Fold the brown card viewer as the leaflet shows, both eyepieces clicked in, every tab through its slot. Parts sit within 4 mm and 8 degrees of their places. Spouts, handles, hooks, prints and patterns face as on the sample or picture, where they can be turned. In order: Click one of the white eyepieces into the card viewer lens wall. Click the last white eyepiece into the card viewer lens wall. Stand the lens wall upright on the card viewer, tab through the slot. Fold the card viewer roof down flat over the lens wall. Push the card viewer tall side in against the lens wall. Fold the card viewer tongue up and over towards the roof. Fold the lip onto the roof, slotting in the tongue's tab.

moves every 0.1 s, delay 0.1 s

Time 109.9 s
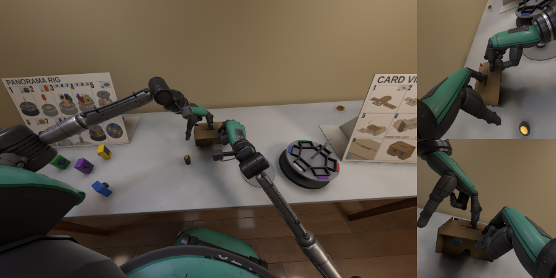C551 R510606345459571557513442581000t521544580i517551625m506543575r490540566l478539560e570604227 L491603343498600491420493440096t515510624i523400626m506397625r490460566l478461559e399559292

R502488500 L498484500m501499502
R508479496 L490473499
R516474489i500502500 L478468495m500501500
R524474483i500501500 L467467490
R530475480i500501500 L464469489m500500499
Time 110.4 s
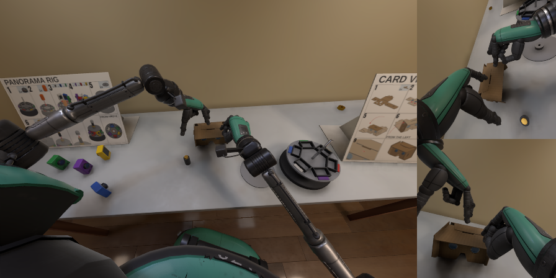C552 R514599343459572557513443581000t521544580i517547624m506543575r490540566l478539560e575603227 L486593341496599489420491440096t515510624i523400626m507397626r490460566l478461559e395554289

R534476480i500501500 L476481494
R532478481i500501500 L491493498
R520486489i500501500
R507495496i500501500
hold
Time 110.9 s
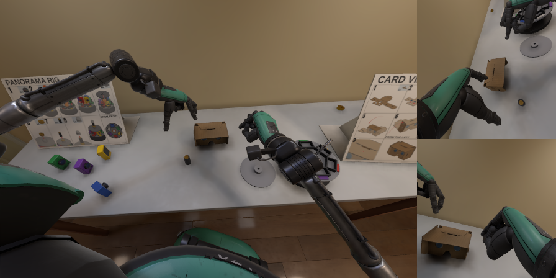C551 R528588334459572557513443581000t521544580i518545624m506543575r490540566l478539560e590598220 L476585339496599489420491440096t515510624i523400626m507397626r490460566l478461559e388547284

Ri500501500
hold
Ri499503501
hold
R501501500i500502501
